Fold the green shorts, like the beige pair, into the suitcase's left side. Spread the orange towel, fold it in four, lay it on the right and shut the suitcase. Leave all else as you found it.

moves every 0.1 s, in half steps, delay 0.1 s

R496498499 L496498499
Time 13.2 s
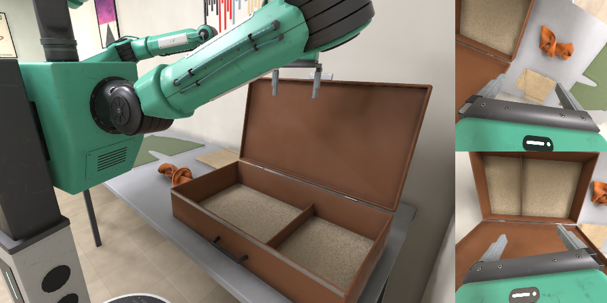C520 R546521438500600500414500551110e530477346 L477527511500600500414500551110e387486531

B500502500
B502506499
B503512497
B505519496
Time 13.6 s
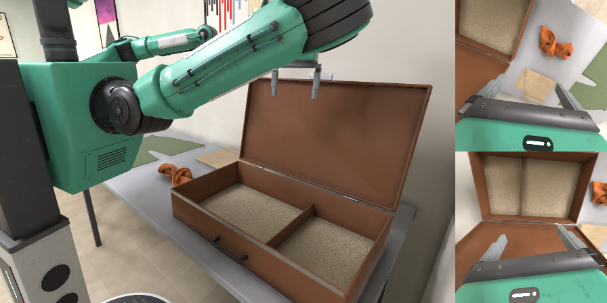C520 R545521438500600500414500552110e528477347 L476527512500600500414500551110e386486533

B507525495
B509531494
B510536493
B511542491
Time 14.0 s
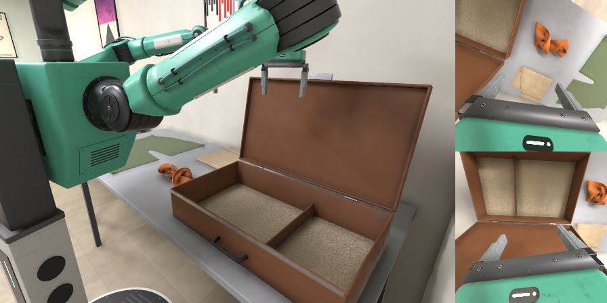C520 R537521445500600500415500553110e521477352 L469527519500600500415500553110e381486539

B512546490
B513551490
B515555489
B516559488
